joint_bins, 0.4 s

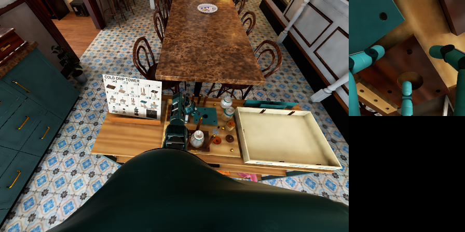R joints 15 36 46 -38 -68 -105, 559 -194 67, 0 1 -100, -18 98 1, 80, tips 0 -48 153, 42 24 152, -42 24 153. Torso joints 769. Base. Head -11 59. Camera 97 -13 869, 51 -10 -85, -19 -98 0

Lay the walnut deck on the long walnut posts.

128 141 82 117 153 152 138 128 128 128 128 128 128 128 128 128 128 128 128 128 128 128
